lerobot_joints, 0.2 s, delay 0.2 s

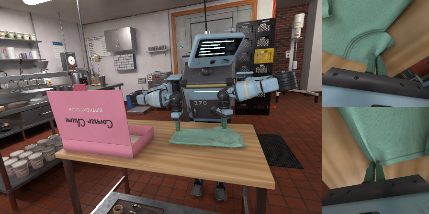R joints 117 45 -84 130 85 -93 -4, 401 -161 14, 1 0 -100, 100 -1 1, 6. L joints 139 34 -107 142 89 -76 51, 317 118 14, 0 0 -100, -83 -56 0, 6. Torso joints 255. Base. Camera 1458 125 436, -91 -34 -24, -33 94 -7
{"right_j1.pos": 117.4, "right_j2.pos": 44.6, "right_j3.pos": -84.2, "right_j4.pos": 130.2, "right_j5.pos": 84.6, "right_j6.pos": -93.5, "right_j7.pos": -4.4, "right_grip.pos": 5, "left_j1.pos": 139.0, "left_j2.pos": 33.6, "left_j3.pos": -106.6, "left_j4.pos": 142.3, "left_j5.pos": 89.0, "left_j6.pos": -75.7, "left_j7.pos": 51.2, "left_grip.pos": 5, "t1.pos": 255.2, "forward.pos": 0.0, "left.pos": 0.0, "turn_left.pos": 0.0}

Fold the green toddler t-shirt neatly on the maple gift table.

{"right_j1.pos": 118.4, "right_j2.pos": 43.9, "right_j3.pos": -82.8, "right_j4.pos": 126.8, "right_j5.pos": 89.6, "right_j6.pos": -95.1, "right_j7.pos": -6.7, "right_grip.pos": 7, "left_j1.pos": 141.1, "left_j2.pos": 34.8, "left_j3.pos": -103.3, "left_j4.pos": 139.1, "left_j5.pos": 97.0, "left_j6.pos": -77.5, "left_j7.pos": 43.4, "left_grip.pos": 6, "t1.pos": 255.1, "forward.pos": 0.0, "left.pos": -0.2, "turn_left.pos": 0.0}
